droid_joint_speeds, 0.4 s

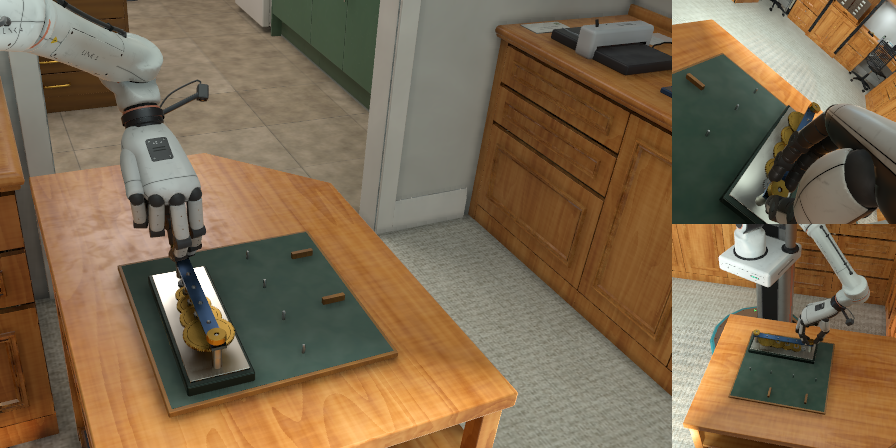R joints -68 52 68 -60 107 108, 385 516 103, 0 -1 -100, 41 -91 1, 14, tips 21 49 176, 33 84 177, 8 84 177, -14 61 79, -31 60 72. Torso joints 520. Base. Camera 506 -515 792, 11 84 -53, 99 -9 7

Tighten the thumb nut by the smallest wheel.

[0.02, 0.05, -0.09, 0.00, 0.11, 0.02, 1.00, 0.000, 0.000, 0.000, 0.000, 0.000, 0.000, 0.000, 0.000, 0.000, 0.000, 0.000, 0.000, 0.000, 0.000, 0.000, 0.000, 0.000, 0.000, 0.000]
